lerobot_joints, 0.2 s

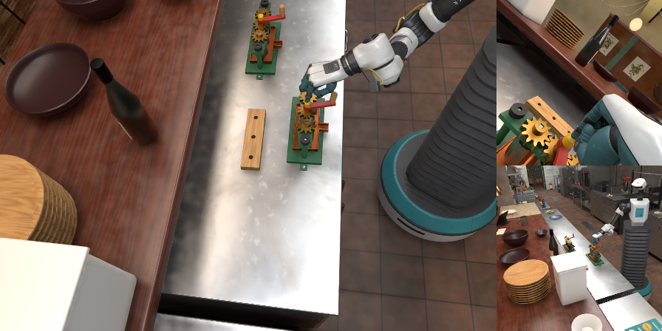R joints 11 31 108 -13 -78 49, 494 -477 171, 27 -27 -92, 65 -66 39, 0, tips 21 44 80, 17 50 125, 6 43 75, -10 40 66, -22 39 60. Torso joints 410. Base. Camera 1064 -138 1078, -29 -35 -89, -61 79 -11
{"j1.pos": 11.2, "j2.pos": 31.0, "j3.pos": 108.3, "j4.pos": -12.7, "j5.pos": -77.7, "j6.pos": 49.4, "grip.pos": 0, "thumb_x.pos": 20.9, "thumb_y.pos": 44.0, "thumb_z.pos": 80.3, "index_x.pos": 16.8, "index_y.pos": 50.0, "index_z.pos": 125.2, "middle_x.pos": 5.9, "middle_y.pos": 43.3, "middle_z.pos": 74.7, "ring_x.pos": -10.0, "ring_y.pos": 40.0, "ring_z.pos": 66.3, "little_x.pos": -22.5, "little_y.pos": 38.6, "little_z.pos": 60.1, "t1.pos": 410.4, "forward.pos": 0.0, "left.pos": 0.0, "turn_left.pos": 0.0}

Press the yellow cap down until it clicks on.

{"j1.pos": 10.3, "j2.pos": 30.6, "j3.pos": 107.1, "j4.pos": -12.9, "j5.pos": -76.4, "j6.pos": 50.0, "grip.pos": 0, "thumb_x.pos": 20.7, "thumb_y.pos": 43.8, "thumb_z.pos": 80.9, "index_x.pos": 17.3, "index_y.pos": 48.4, "index_z.pos": 124.4, "middle_x.pos": 6.6, "middle_y.pos": 43.7, "middle_z.pos": 74.8, "ring_x.pos": -10.1, "ring_y.pos": 40.3, "ring_z.pos": 66.6, "little_x.pos": -22.2, "little_y.pos": 38.8, "little_z.pos": 60.2, "t1.pos": 410.1, "forward.pos": 0.0, "left.pos": 0.0, "turn_left.pos": 0.0}
